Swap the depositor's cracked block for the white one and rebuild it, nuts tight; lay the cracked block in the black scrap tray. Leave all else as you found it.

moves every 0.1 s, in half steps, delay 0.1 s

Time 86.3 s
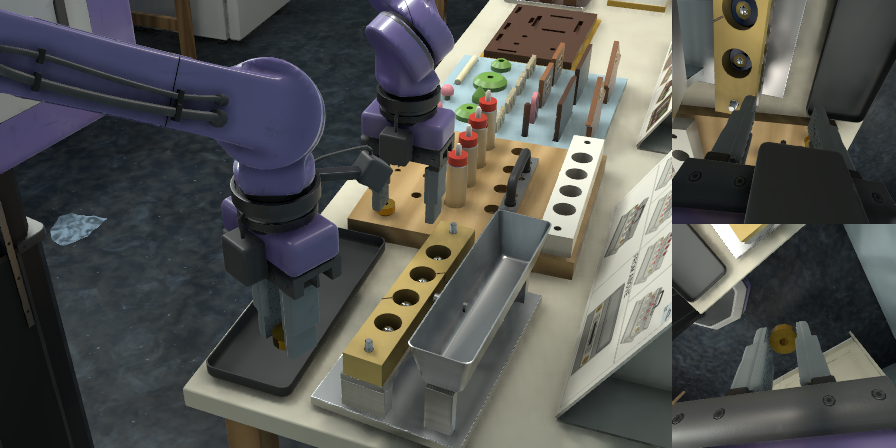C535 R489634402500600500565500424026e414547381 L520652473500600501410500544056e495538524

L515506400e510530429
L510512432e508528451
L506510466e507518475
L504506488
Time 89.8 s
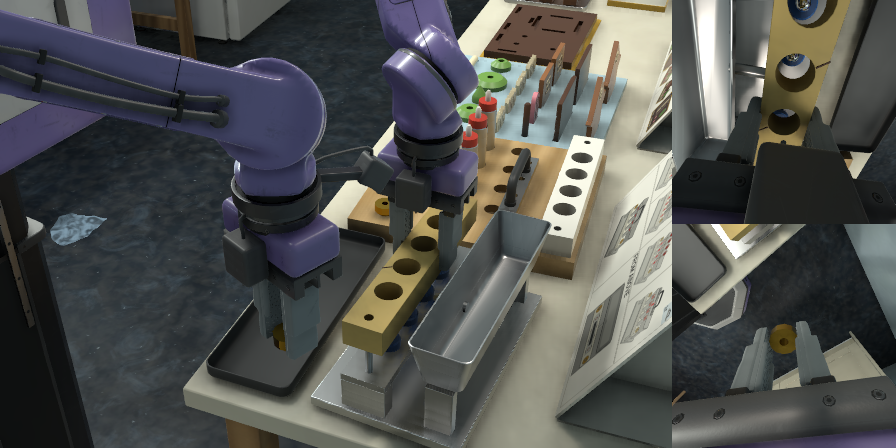C535 R489634402500600500565500424026e414547381 L523649456500600500411500546044e495540516

L441496533500494500500e477466520
L420532547500494500500e479472511
L407554554499494502500e481480498
L402568558499494502500
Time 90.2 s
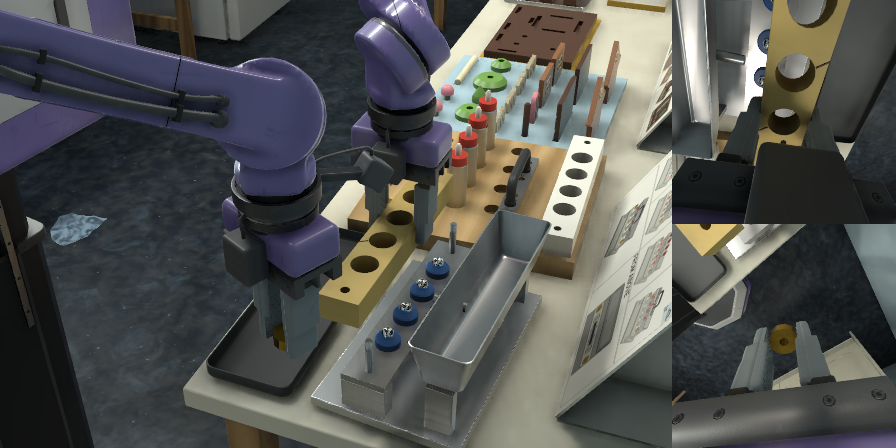C535 R489634402500600500565500424026e414547381 L513649462501600500410501543044e492535518

L403576556499494502500
L411580552500494500500
L420578547502494501500
L440564535
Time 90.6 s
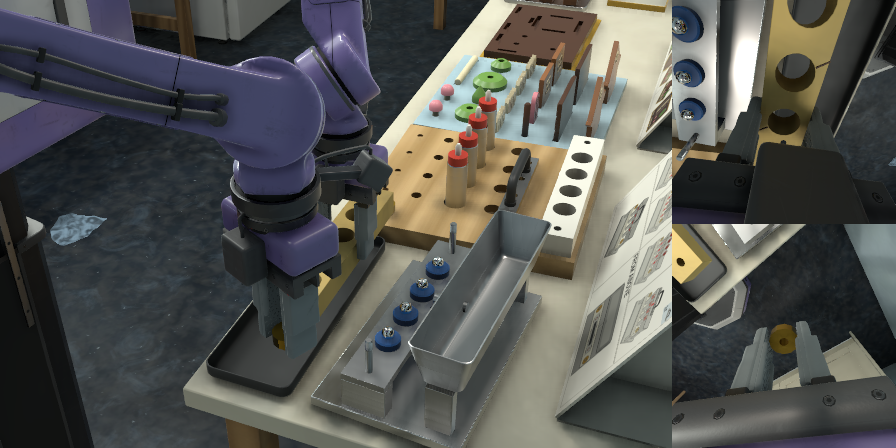C535 R489634402500600500565500424026e414547381 L497662471501600500408501539044e489534511

L460548522
L480526510
hold
hold
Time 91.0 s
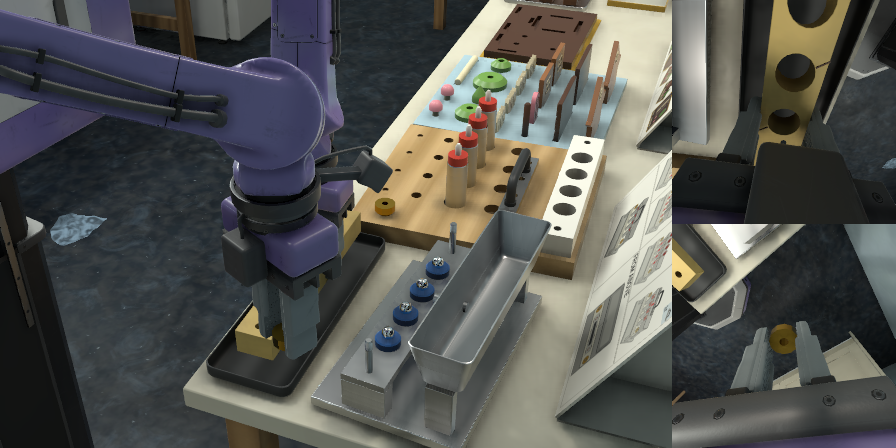C535 R489634402500600500565500424026e414547381 L490670474500600501408500538044e487537503

L499498502
L499498502497500500500
hold
hold
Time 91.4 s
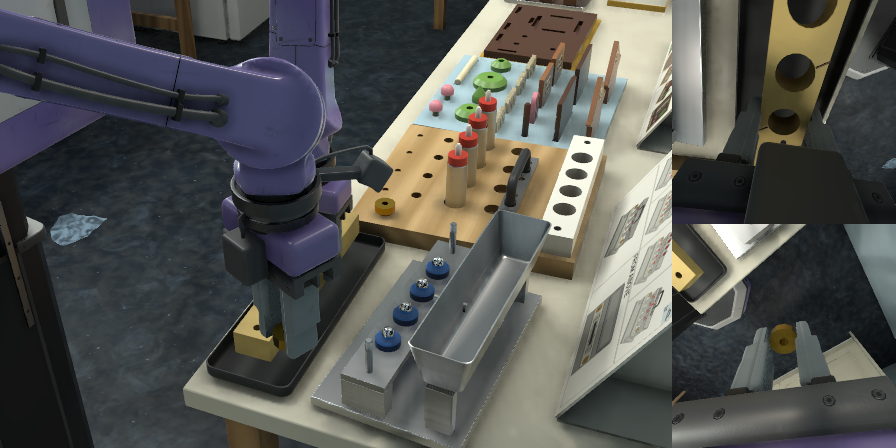C535 R489634402500600500565500424026e414547381 L490670475500600500408500538044e487536504

hold
L501512498e495508481
L502526497e492518461
L502534497e491524453
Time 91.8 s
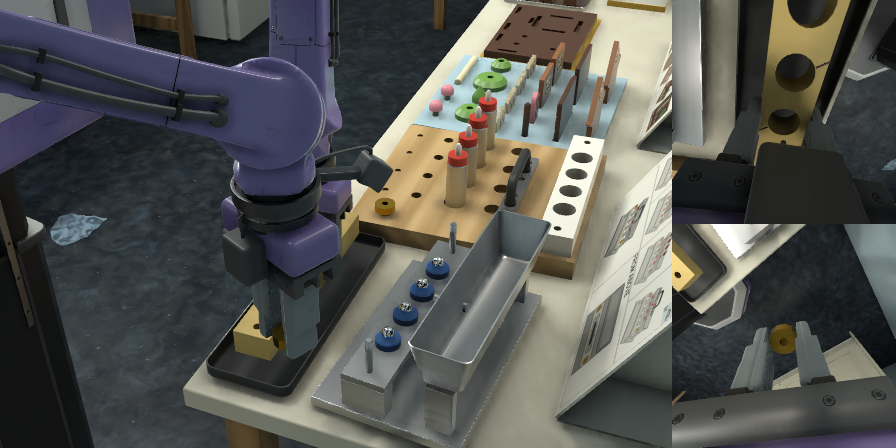C535 R489634402500600500565500424026e414547381 L490671475500600500408500538044e487538501

L501530498
L500518500
L499510502500500500512
hold
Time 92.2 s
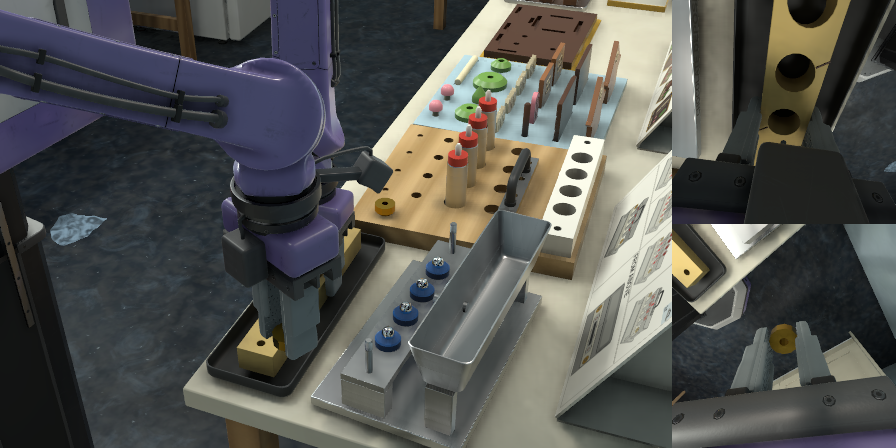C535 R489634402500600500565500424026e414547381 L491677474500600500408500538044e486540496

hold
hold
L500498500
L500484500
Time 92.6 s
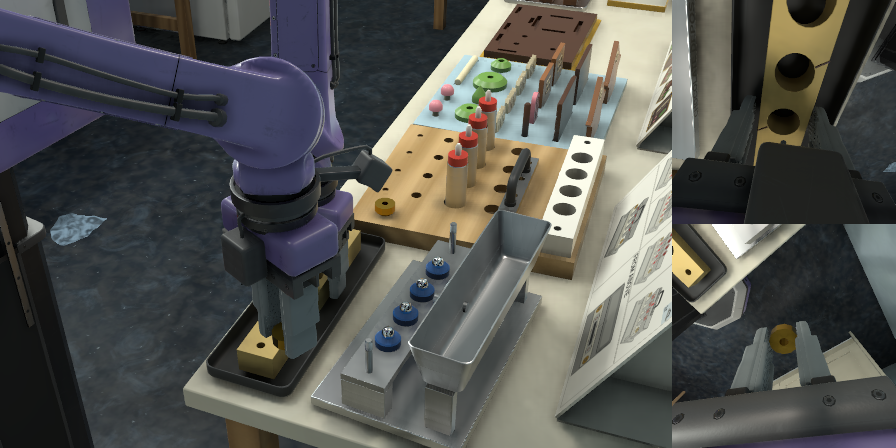C535 R489634402500600500565500424026e414547381 L491677474500600500408500538056e486540496

L502464501
L511432506e492452565
L525408514500498500500e495442598
L555402527
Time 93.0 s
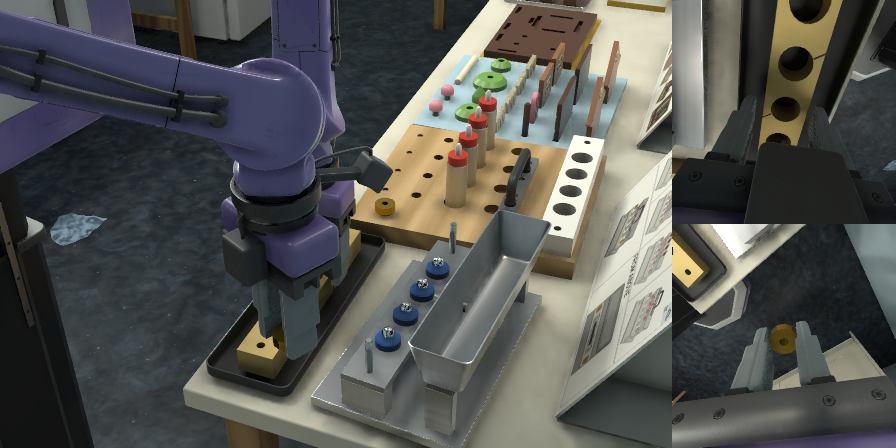C535 R489634402500600500565500424026e414547381 L492667475500600500408500538056e485534505

L581412543
L607434555
L620452561
L628468564
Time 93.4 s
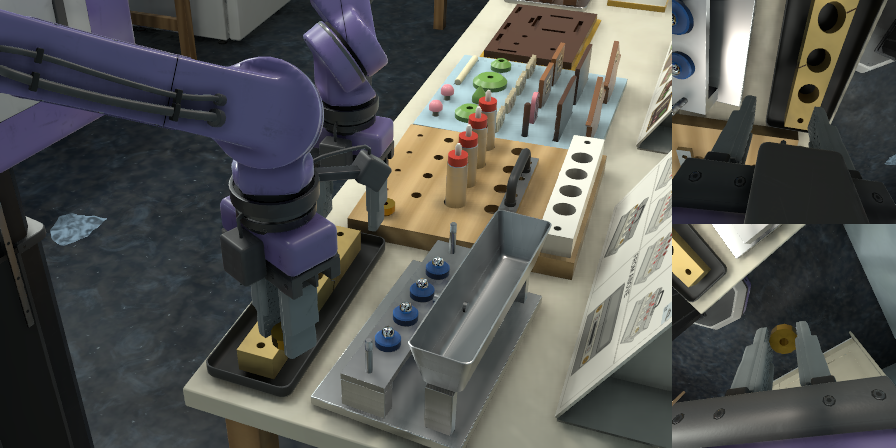C535 R489634402500600500565500424026e414547381 L508654483500600499407500538056e488530527

L629478565
L628486567503498500500
L630492568
L630498568e530540536
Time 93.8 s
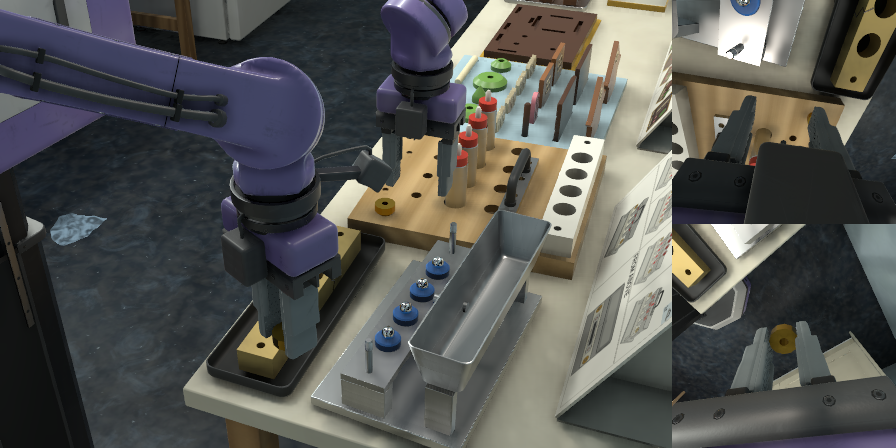C535 R489634402500600500565500424026e414547381 L529651494499600500407500537056e493535539

L632502568501498498500e532544527
L631506566
L631510566
L628516567
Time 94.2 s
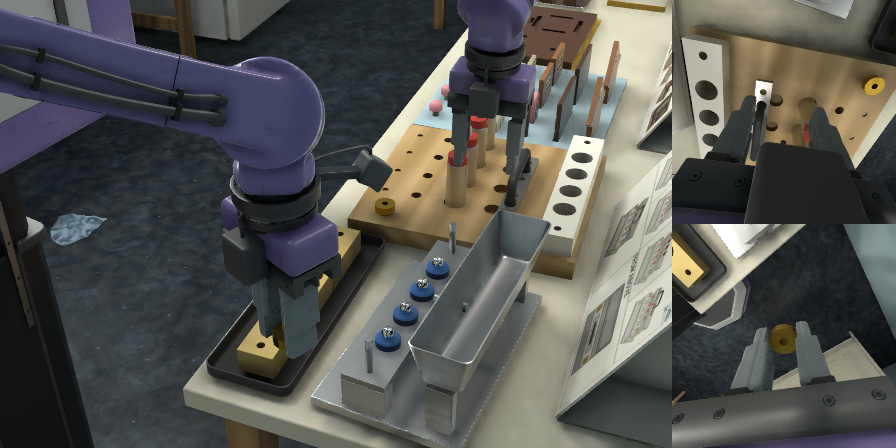C535 R489634402500600500565500424026e414547381 L551652505499600500407499537056e499544544

L628522567
L625530564
L616536560
L590538544
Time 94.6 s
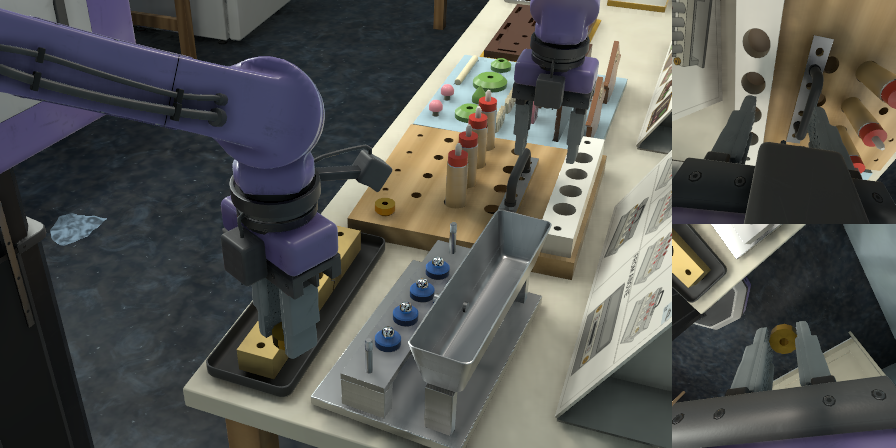C535 R489634402501600500565500424026e414547381 L572656516499600500407499537056e506557543

L558536530
L527524514
L511512506
hold
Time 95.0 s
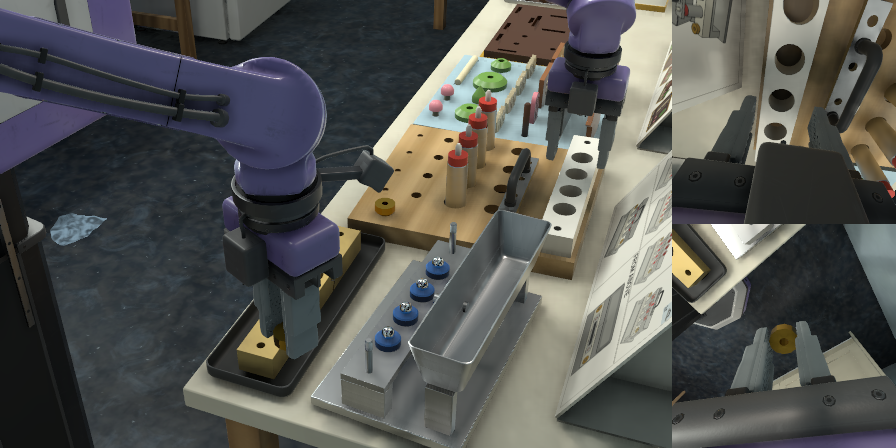C535 R489634402500600500565500424026e414547381 L579661520500600500407500536056e509565541

hold
hold
L501530498
L503554500
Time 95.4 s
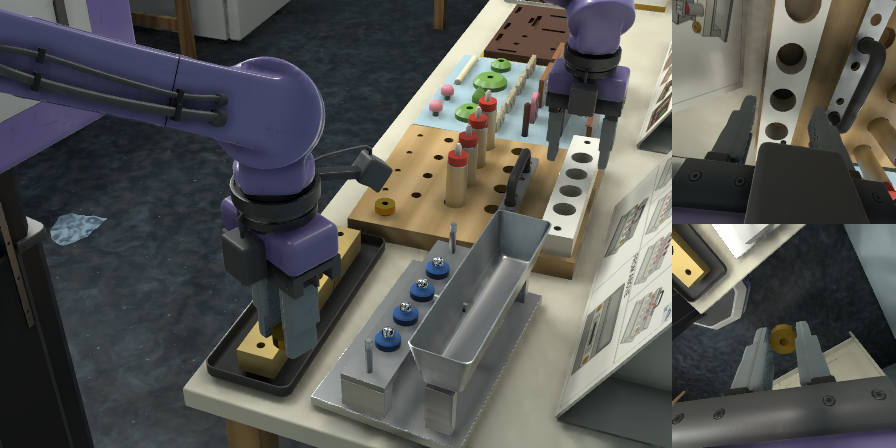C535 R489634402500600500565500424026e414547381 L579661520500600500407500536056e509565541

L501564498
L503546500
L501526498
hold
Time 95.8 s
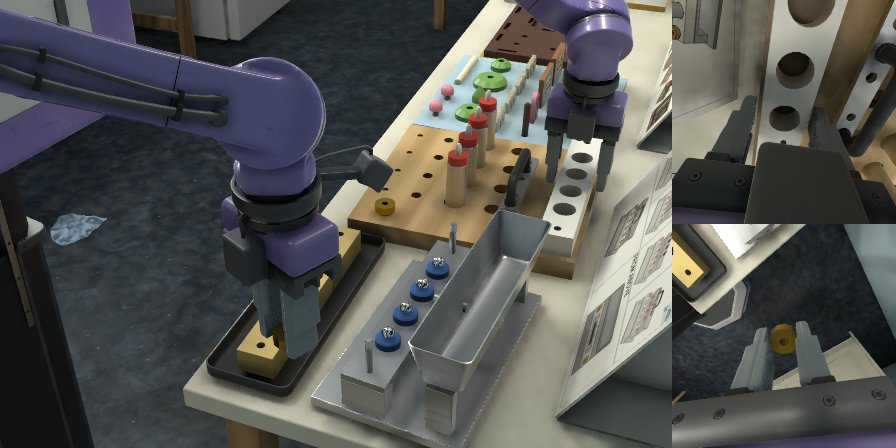C535 R489634402500600500565500424026e414547381 L580671520500600500407500536056e511572540

hold
hold
L499500502500498500460
L499502502500498500460
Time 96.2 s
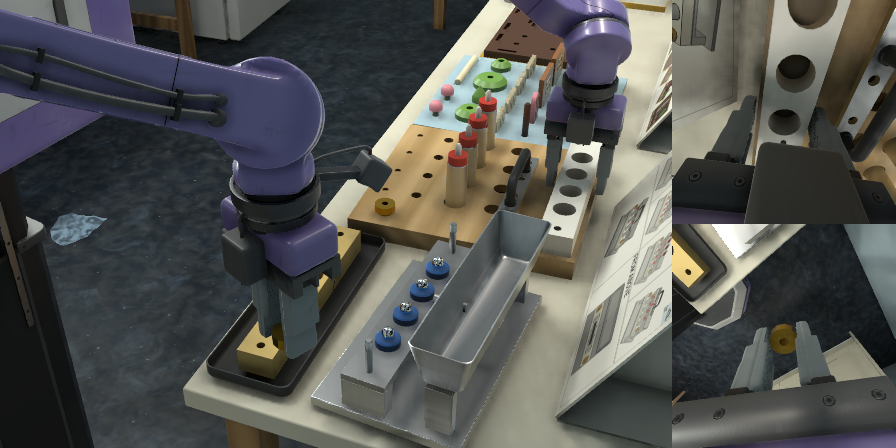C535 R489634402500600500565500424026e414547381 L580671520500600500407500536051e511572539

L499500502500500500460
L500500500500500500490
L500498500500500500490
L500486500500500500490
L498468499
L495434494500502500500e489452504
